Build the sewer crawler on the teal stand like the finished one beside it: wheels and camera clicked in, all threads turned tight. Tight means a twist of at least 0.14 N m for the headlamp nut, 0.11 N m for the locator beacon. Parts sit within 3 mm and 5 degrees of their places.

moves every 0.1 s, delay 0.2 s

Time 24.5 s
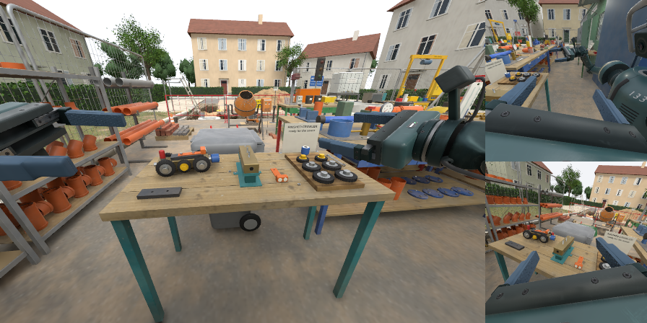C524 R552520338451506587580464547110e627566261 L454514300599506515514522403110e388581267 E492524

hold
R500498500 L500498500
R500492500e500492500 L500492500e500492500
R500484500e500485500 L500485500e500484499
R500478500e500478500 L500478500e500478500
R500475500e501473500 L500474500e500475502
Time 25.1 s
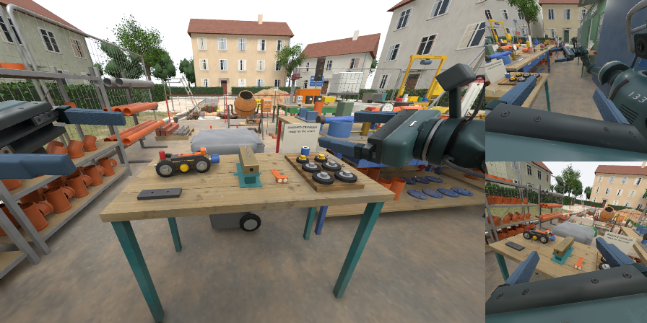C524 R552519338451506587580464547110e628565261 L454514300599506515514522403110e388580267 E492524

R500474500e502471500 L500473500e499474503
R500478500e501477500 L500479500e499479501
R500481500e500481500 L500482500e500482500
R500482500e500482500 L500482500e500482499
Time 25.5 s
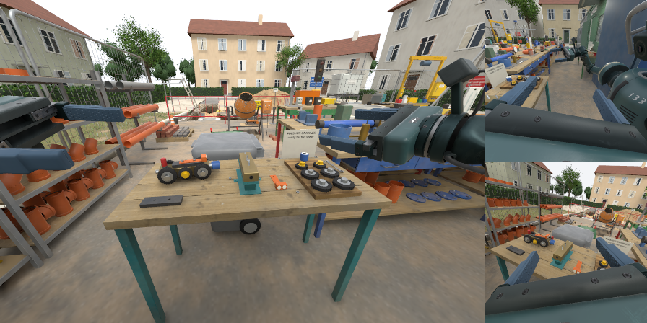C524 R552517338451506587580464547110e628563261 L454512300599506515514522403110e388579268 E492524

R500482500e499483500 L500482500e500482499
R500481500e499482500 L500481500e500481500
R500481500e500482500 L500481500e501481500
R500482500e499484500 L500482500e501482499
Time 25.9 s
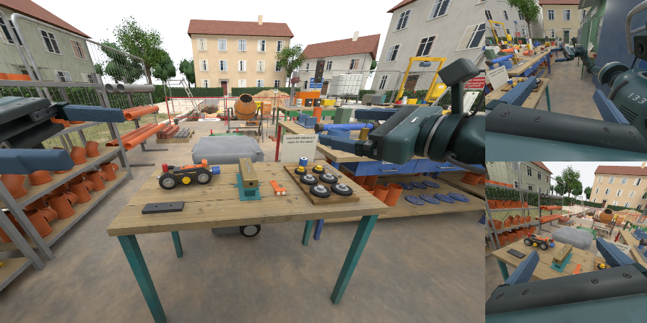C524 R552518338451506587580464547110e628563261 L454512300599506515514522403110e388579268 E492524

R500487500e497490501 L500487500e501486496
hold
hold
hold
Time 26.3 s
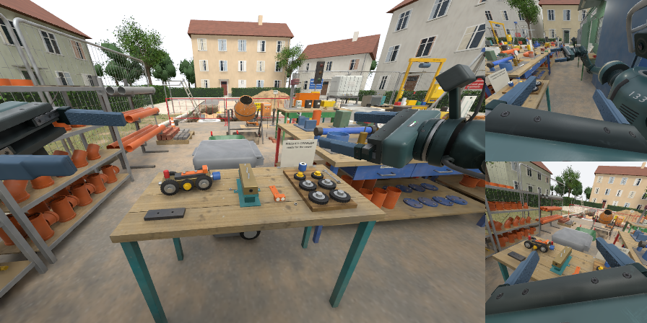C524 R552520338451506587580464547110e627567262 L454515300599506516514522403110e389581267 E492524

hold
hold
L500499500
B502498500
B506494500
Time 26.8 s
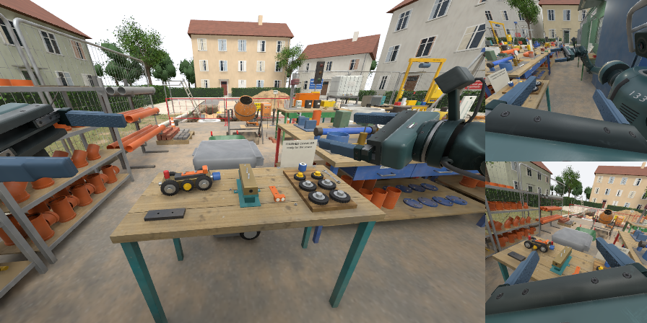C524 R552520338451506587580464547110e627566261 L454514300599506515514522403110e389581267 E492524

B510490499
B514486498
B518481498
B522477499
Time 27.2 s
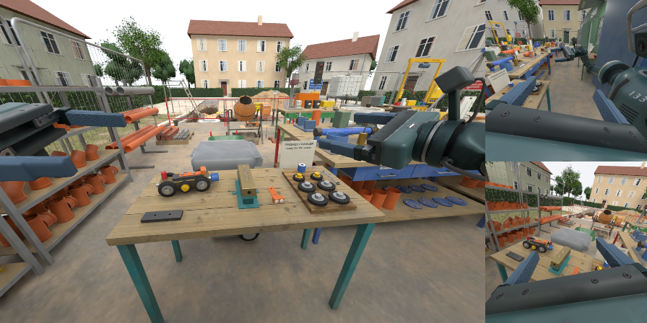C524 R552520338451506587580464547110e627566261 L454514300599506516514522403110e388581266 E492524

B525474498
B528471498
B531469497
B533466497
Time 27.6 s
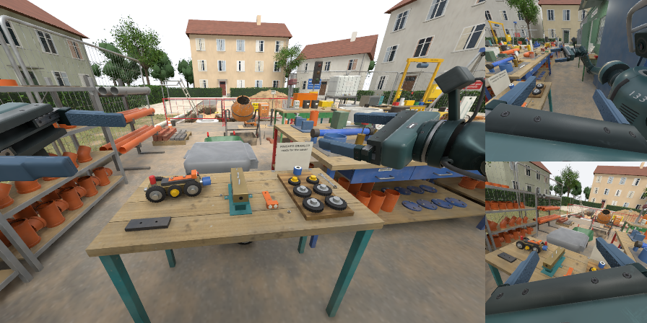C524 R552520338451506587580464547110e627566262 L454514300599506516514522403110e389581267 E492524

B534464497
B536463497
B537463497
B537463497
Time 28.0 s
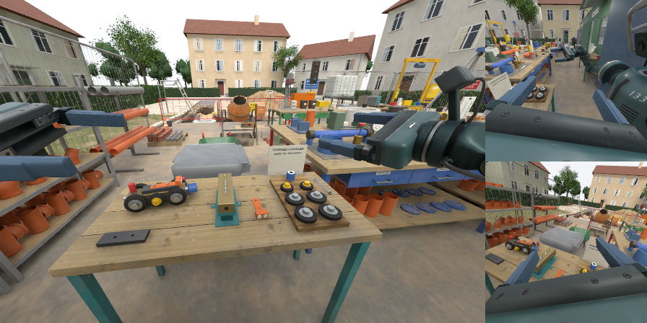C524 R552520338451506587580464547110e627566262 L454514300599506516514522403110e388581267 E492524

B536463497
B535463497
B534465497
B532467498
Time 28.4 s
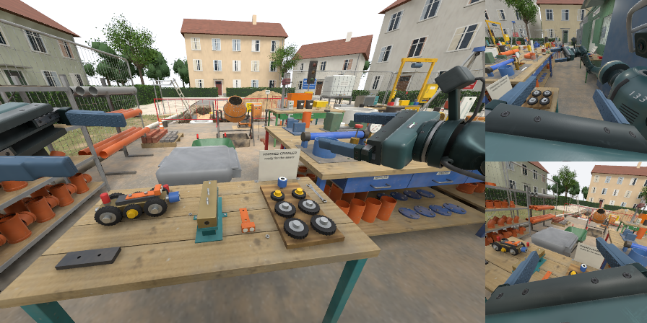C524 R552520338451506587580464547110e627566262 L454514300599506516514522403110e388581267 E492524

B530469498
B527472498
B524475498
B521478498
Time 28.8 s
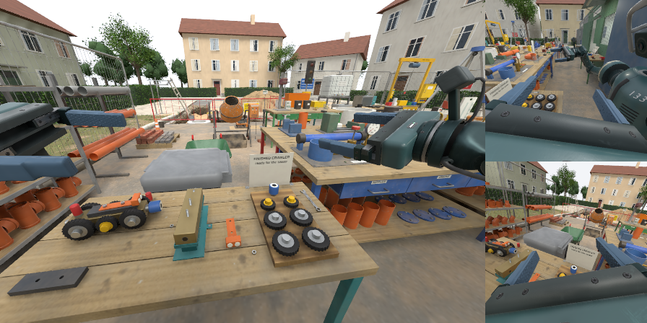C524 R552520338451506587580464547110e626566260 L454514300599506515514521403110e387581265 E492524

B517482498
B513487499
R499499499 B509491499
B505495500
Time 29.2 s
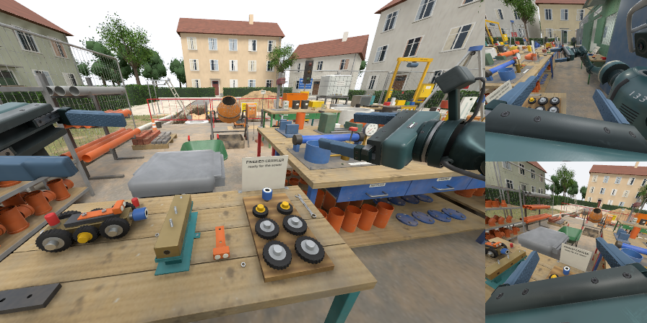C524 R552520338451506587580464547110e627566261 L454514300599506515514521403110e388581267 E492524

hold
hold
hold
hold
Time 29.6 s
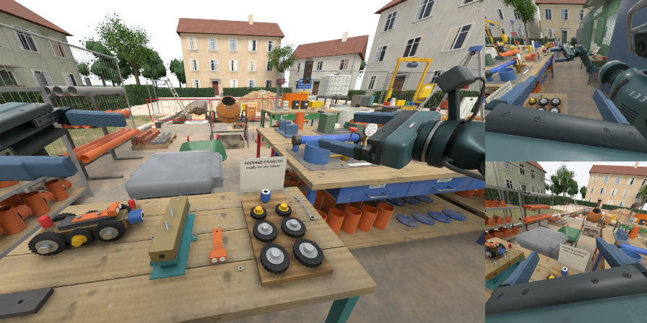C524 R552520338451506587580464547110e627566262 L454514300599506515514522403110e389581267 E492524

hold
E503509
E510532
E519562
E526585
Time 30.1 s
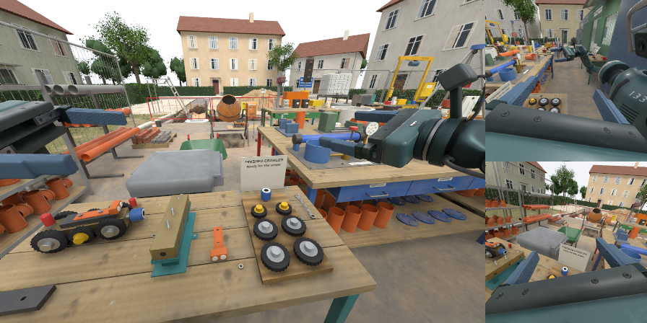C528 R554518337453506588581464546110e628564259 L455512301599506513512522403110e389579270 E493528

E528588
E522568
hold
hold
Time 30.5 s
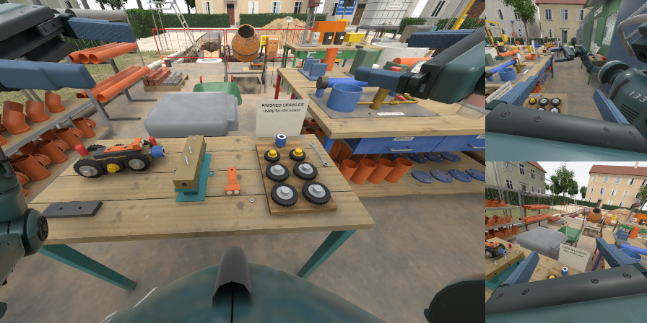C548 R565510334462506592585464537110e631557249 L463505309600506503502522402110e395571284 E499548

hold
hold
hold
hold
hold
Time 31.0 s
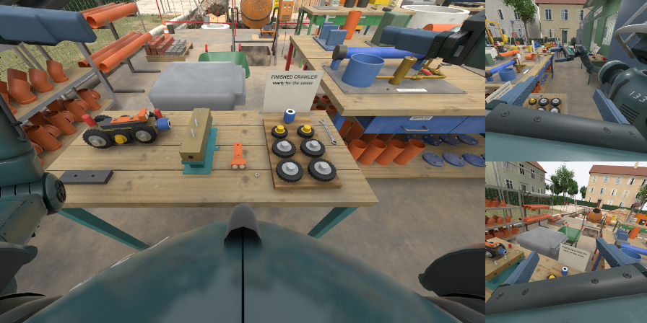C550 R567510334463506593586464536110e631556248 L464504310600506502501522402110e395571286 E500550

hold
L501499500500500499500
L501497499499501498500e499500499
L502495499498502496500e496499497
L503493500497502495500e495499496
L504490500496502493500e495499496
L504488500495502491500e493499494
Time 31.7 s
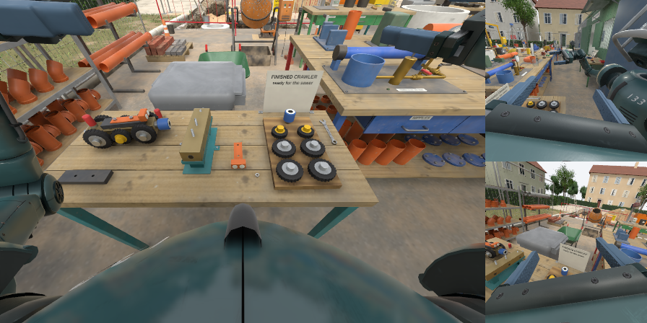C550 R567510334463506593586464536110e631556248 L465501309600500500500518402110e394571285 E500550

L503487502493502490500e492499493
L502485504492502488500e492499493
L501484508491501486500e491499491
L500484512489500485500e490498490
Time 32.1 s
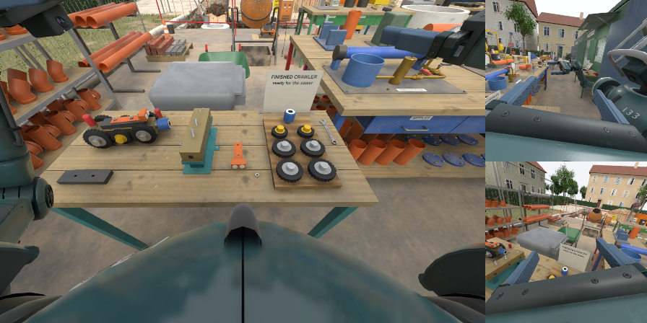C550 R567509334463506593586464536110e631556248 L466496310599486497499510400110e391570282 E500550

L497484516486499485500e489497489
L495486522484497484500e489497489
L492488529482495483500e488497488
L488493537480493482500e488496487
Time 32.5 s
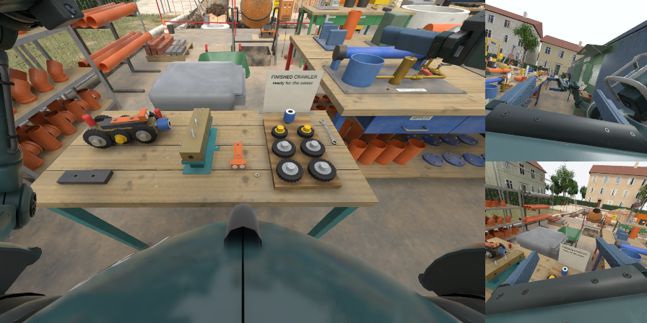C550 R567510334463506593586464536110e631556248 L465489317593463504500490401110e386568278 E500550

L484499544478490482500e488495486
L480508550475487483500e488494485
L476519555473485484500e487493484
L470530559472482486500e487492484
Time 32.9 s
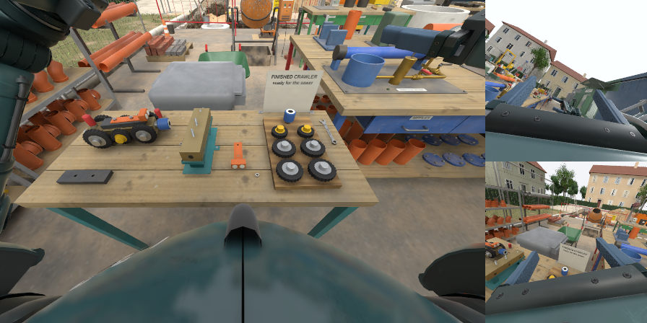C550 R567510334463506593586464536110e631556248 L457490339575445537508452413110e381566272 E500550

L464544560470479488500
L459556557468477489500
L454569551466475491500e489489485
L449579543466474494500e490490486
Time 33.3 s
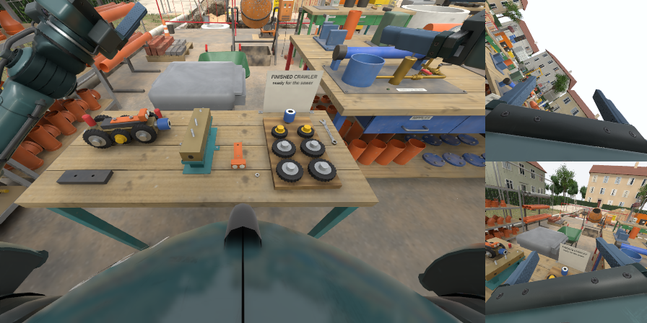C550 R567510334463506593586464536110e631556248 L443507361551457574517420442110e376562265 E500550

L446587532466473498500e491489487
L443589519466472501500e492489489
L443589506466473503500e494491492
L444585494468474505500e496493495
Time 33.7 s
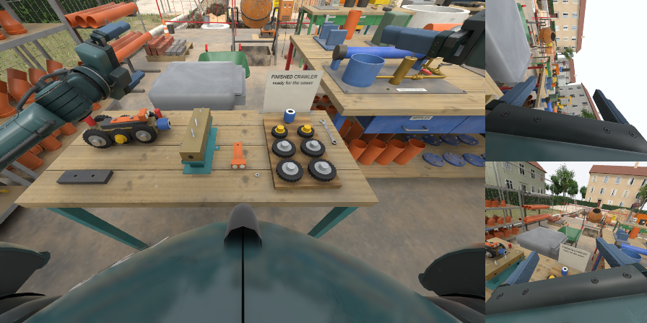C550 R567510334463506593586464536110e631556248 L420544375514501599524403497110e372558259 E500550

L446577484469475508500e498493499
L450569477470476510500e499494502
L454558471472478511500e501497505
L458548468473480511500e501497506
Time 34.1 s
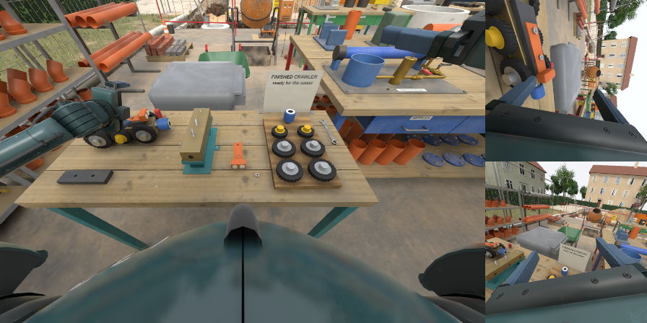C550 R567510334463506593586464536110e631556248 L397578369476545586524417550110e371555258 E500550

L463539466474482512500e502497508
L468530465476484512500e503498509
L473522465477486512500e503498509
L476514467479487511500e503498509
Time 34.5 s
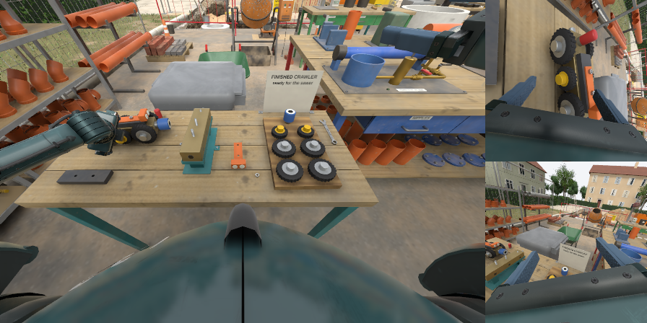C550 R567510334463506593586464536110e631556248 L379598352444567549516451586110e372554261 E500550

L479509468481488510500e503497509
L483505470482490510500e502495508
L486501474484491509500e502496507
L488499477486492507500e502497506
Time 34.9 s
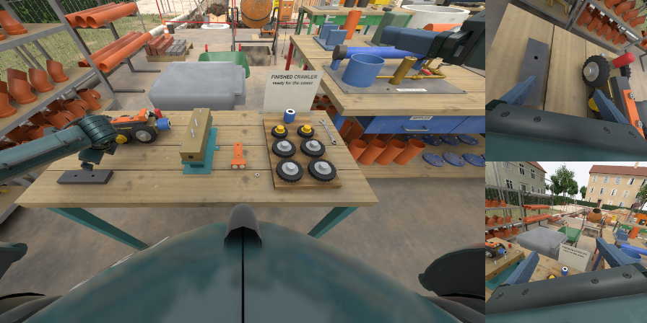C550 R567509334463506593586464536110e631556248 L370601338428567518507480598110e372552264 E500550

L490498480489493506500e502498505
L493498484491495505500e501499503
L496498488493496504500e501499503
L497498492495497503500
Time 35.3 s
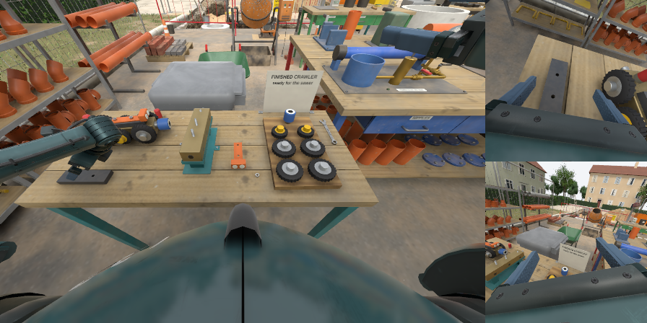C550 R567509334463506593586464536110e631556248 L367600331422563502499495600110e373551266 E500550

L498499496
L499500499499499500500
L500500500
hold
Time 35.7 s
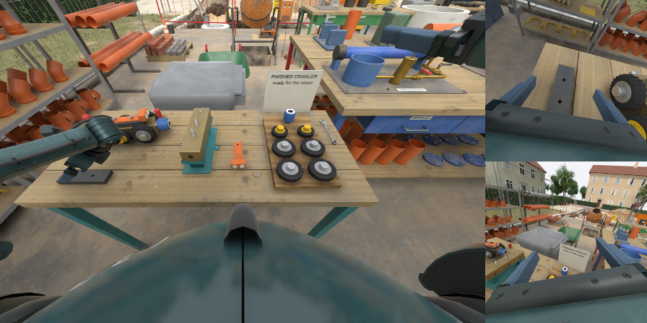C550 R567509334463506593586464536110e631556248 L366600329421561497496500600110e373551267 E500550

hold
L494513499500501500462
L489527499500502500500
L488529498
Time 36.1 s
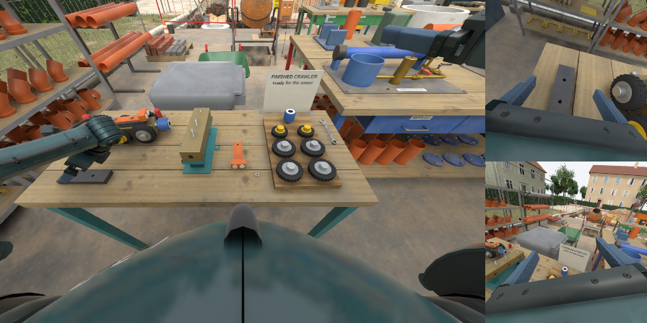C550 R567509334463506593586464536110e631556248 L365602329421561497496500600106e373551266 E500550

L491523499
L494518500
L495515500
L497509500
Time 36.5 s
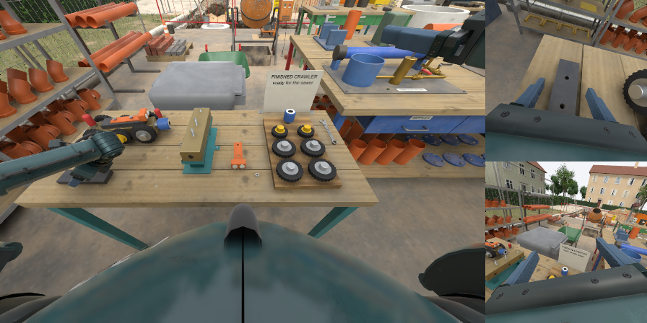C550 R567509334463506593586464536110e631556248 L361613328421561498497500600072e374554266 E500550

hold
hold
L500499500500500500460
L500500500500500500460
L500500500500500500460
